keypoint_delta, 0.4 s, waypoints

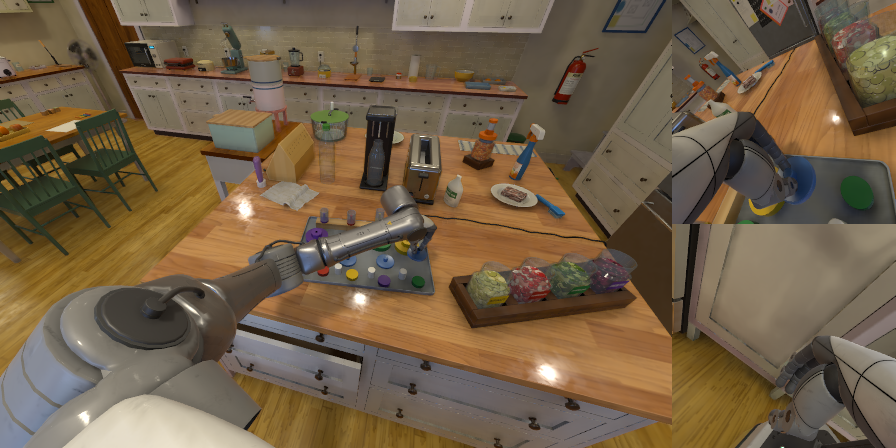R 219 1127 -328, 0 100 0, -23 0 -97, 30, tips 15 28 134, 25 74 135, 6 74 135, -11 74 131. L 261 597 585, 0 100 0, -86 0 -51, 2, tips 16 -37 134, 17 -63 135, 7 -47 73, -11 -44 64. Base. Head 35 40. Camera 1599, 0 65 76, 100 0 0

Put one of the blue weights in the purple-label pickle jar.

R500500500499500496501500505t500500500i500500500 L558418499504500503497500496t501486495i502512495m500500496r500499497 B500500500
